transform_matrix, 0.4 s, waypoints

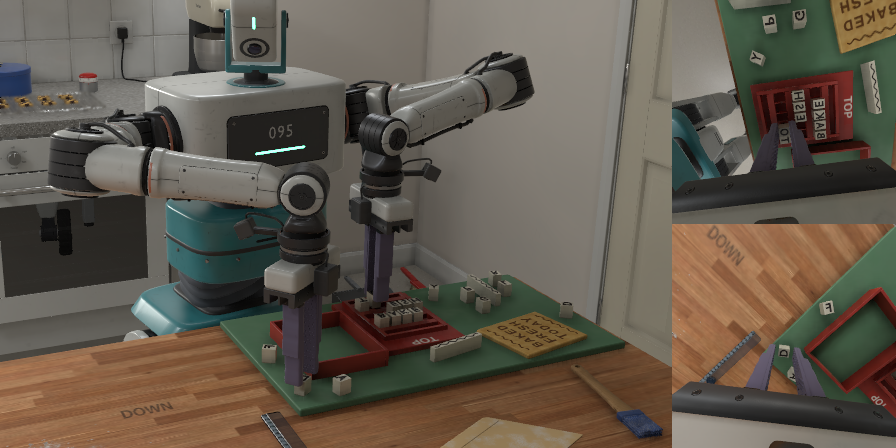R 512 -200 47, 0 0 -100, -45 89 0, 33. L 361 49 59, 0 0 -100, 98 -17 0, 20. Base. Camera 1555 -922 677, -76 57 -31, 59 81 2
right matrix: -0.894 -0.448 0.000 0.512 -0.448 0.894 -0.001 -0.200 0.000 -0.001 -1.000 0.047; gripper: 0.033
left matrix: 0.174 0.985 -0.003 0.361 0.985 -0.174 -0.004 0.049 -0.004 -0.002 -1.000 0.059; gripper: 0.020
base: 0.000 0.000 0.000

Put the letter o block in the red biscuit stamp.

right matrix: -0.894 -0.447 0.001 0.512 -0.447 0.894 -0.001 -0.200 0.000 -0.001 -1.000 0.038; gripper: 0.018
left matrix: 0.181 0.984 0.001 0.360 0.984 -0.181 0.000 0.049 0.000 0.001 -1.000 0.047; gripper: 0.023
